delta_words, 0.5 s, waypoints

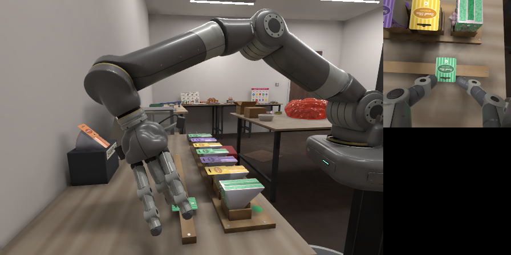R -50 231 417, 41 91 6, 13 0 -99, 37, tips 0 -31 176, 30 124 157, 0 29 178, -30 124 157. Base. Camera 1071, 0 19 98, 100 1 0

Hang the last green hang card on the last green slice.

R left 1 down 21 tipaway 0 open 1t500500500i500500500m500500500r500500500 B500500500
